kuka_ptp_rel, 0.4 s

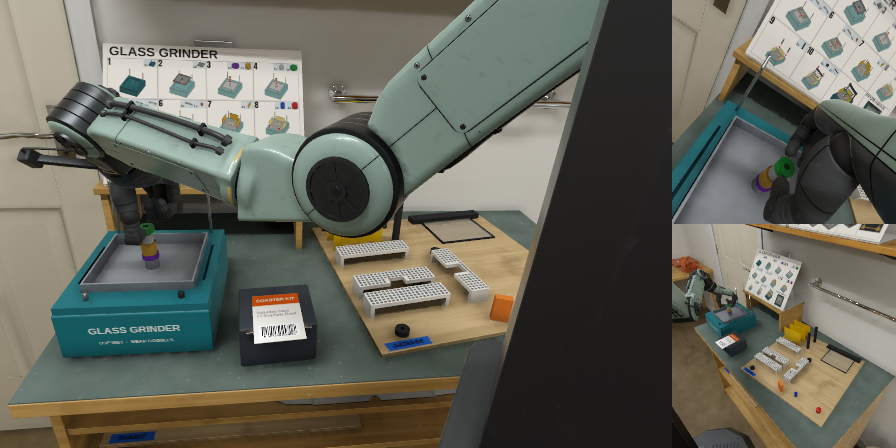R joints -93 36 62 -37 -82 69, 162 683 156, 5 2 -100, 91 42 6, 19, tips 22 30 129, 23 83 130, 8 53 89, -13 48 80. Torso joints 768. Base. Camera -291 122 509, 81 38 -44, 44 -90 5

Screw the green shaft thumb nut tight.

PTP_REL {A1 2.64, A2 -5.11, A3 8.83, A4 7.40, A5 7.75, A6 -18.51}
GRIP(18.7)
